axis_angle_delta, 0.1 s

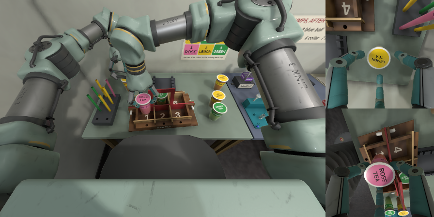R 403 84 152, -1 -1 -100, 77 -63 0, 53, tips 0 -35 146, 30 17 146, -29 17 146. L 628 222 120, -14 -2 -99, -58 81 7, 78, tips 0 47 147, 41 -24 147, -41 -23 147. Base. Head 0 54. Camera 100 2 512, 58 0 -81, 0 -100 0

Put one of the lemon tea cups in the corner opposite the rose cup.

right position: 0.1 0.2 -4.4; rotation: 0.78 -0.58 0.26 0.2; gripper: 3.8; thumb: 0.0 1.0 -0.3; index: -1.3 -0.8 -0.4; middle: 1.3 -0.8 -0.4
left position: 0.0 0.0 0.0; rotation: 0.99 -0.01 0.12 0.1; gripper: 7.8; thumb: 0.0 0.0 0.0; index: 0.0 0.0 0.0; middle: 0.0 0.0 0.0
base: 0.0 0.0 0.0
